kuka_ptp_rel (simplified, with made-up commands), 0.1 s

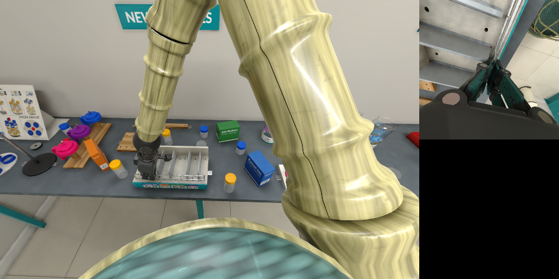R joints 137 -9 34 122 -54 -9 10, 535 135 78, 7 24 -97, -96 29 0, 4. Torso joints 654. Base. Camera 127 -21 682, 66 -18 -73, -26 -96 0

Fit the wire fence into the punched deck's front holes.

PTP_REL {A1 -0.07, A2 -0.09, A3 -0.11, A4 -0.02, A5 -0.02, A6 0.15, A7 0.00}
GRIP(0.0)
